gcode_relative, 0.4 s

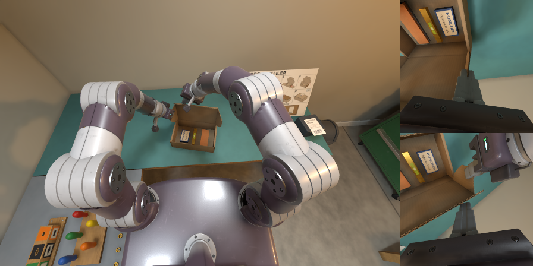R 533 57 1046, 38 44 -82, 13 85 51, 0. L 521 139 956, 47 -23 -85, 47 88 2, 2. Base. Head -2 60. Camera 9 -1 1625, 50 -1 -86, -3 -100 0

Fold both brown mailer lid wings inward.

T1 G91 G1 X-10.0 Y0.8 Z-55.1 A0.0 B0.0 C0.0 S0.2
T2 G91 G1 X0.4 Y0.3 Z-0.3 A0.0 B0.0 C0.0 S0.0
